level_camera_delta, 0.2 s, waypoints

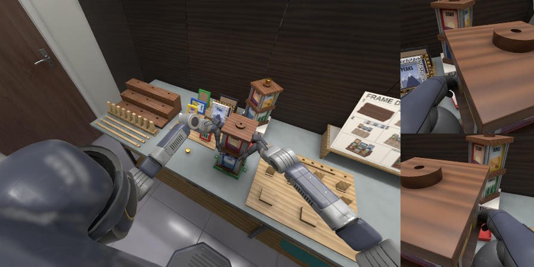R 209 597 434, -51 81 29, 49 0 87, 96, tips 15 -21 118, 20 115 118, 3 115 120, -13 113 118, -29 110 98. L 125 599 481, 49 82 -29, -51 0 -86, 96, tips 15 20 118, 21 -116 117, 4 -115 120, -12 -113 118, -28 -109 99. Base. Head 30 48. Camera 779, 0 75 66, 100 0 0

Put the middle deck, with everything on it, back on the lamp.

R500508499500499500500t499525506i499477506m502485502r500500500 L500509499500502500499t496476506i501526507m503514503r500500500l499499499 B500500500
